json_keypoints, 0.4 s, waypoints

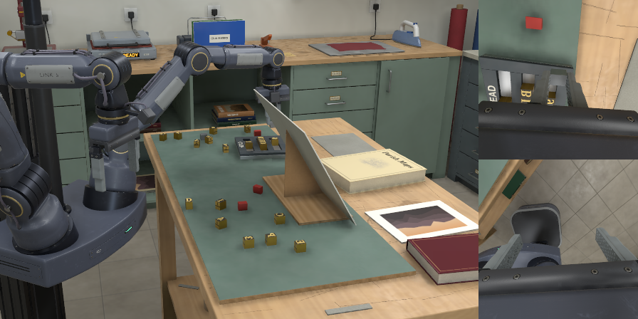R 380 -245 1095, 0 0 -100, -1 -100 0, 110. L 368 689 950, 4 2 -100, 82 57 5, 23. Base. Camera 1107 -1228 1587, -39 85 -36, 91 41 0
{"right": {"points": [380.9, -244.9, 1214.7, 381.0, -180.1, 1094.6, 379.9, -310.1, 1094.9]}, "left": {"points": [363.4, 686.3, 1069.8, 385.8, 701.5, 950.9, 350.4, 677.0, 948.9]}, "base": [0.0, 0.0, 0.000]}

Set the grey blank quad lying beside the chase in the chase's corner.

{"right": {"points": [380.9, -245.7, 1214.6, 381.0, -180.7, 1094.6, 379.9, -310.7, 1094.6]}, "left": {"points": [374.5, 650.0, 1062.6, 391.2, 660.4, 943.8, 373.9, 650.1, 942.2]}, "base": [-0.2, 0.2, 0.000]}
